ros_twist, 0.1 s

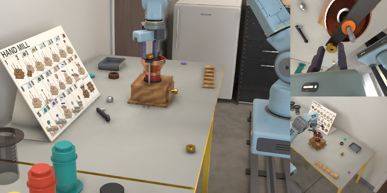R 549 43 948, 0 0 -100, -65 -76 0, 37. Base. Camera 230 1432 1312, 23 -91 -35, -97 -25 2

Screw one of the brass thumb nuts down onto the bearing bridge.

twist: {linear: {x: 0.031, y: 0.003, z: 0.000}, angular: {x: 0.03, y: 0.08, z: 1.61}}
gripper: {position: 0.037}
cmd_vel: {linear: {x: 0.000, y: 0.000}, angular: {z: 0.00}}
